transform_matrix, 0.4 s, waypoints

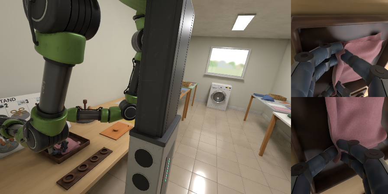R 401 37 851, 14 -42 -90, -9 -91 41, 0, tips 0 -10 146, 12 4 147, -12 4 147. L 503 37 851, -14 -42 -90, 0 -91 42, 0, tips 0 8 144, 12 -4 147, -12 -5 147. Base. Camera -245 466 1381, 37 -89 -26, -90 -41 11
right matrix: 0.986 -0.089 0.143 0.401 -0.022 -0.908 -0.419 0.037 0.167 0.410 -0.897 0.851; gripper: 0.000; thumb: 0.000 -0.010 0.146; index: 0.012 0.004 0.147; middle: -0.012 0.004 0.147
left matrix: 0.990 0.003 -0.138 0.503 -0.056 -0.906 -0.419 0.037 -0.127 0.423 -0.897 0.851; gripper: 0.000; thumb: 0.000 0.008 0.144; index: 0.012 -0.004 0.147; middle: -0.012 -0.005 0.147
base: 0.000 0.000 0.000

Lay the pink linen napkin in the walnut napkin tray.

right matrix: 0.986 -0.088 0.143 0.400 -0.021 -0.908 -0.418 0.037 0.167 0.410 -0.897 0.855; gripper: 0.023; thumb: 0.000 -0.020 0.145; index: 0.012 0.020 0.146; middle: -0.012 0.019 0.146
left matrix: 0.990 0.003 -0.139 0.503 -0.056 -0.906 -0.419 0.037 -0.128 0.423 -0.897 0.855; gripper: 0.024; thumb: 0.000 0.021 0.145; index: 0.012 -0.019 0.147; middle: -0.012 -0.019 0.147
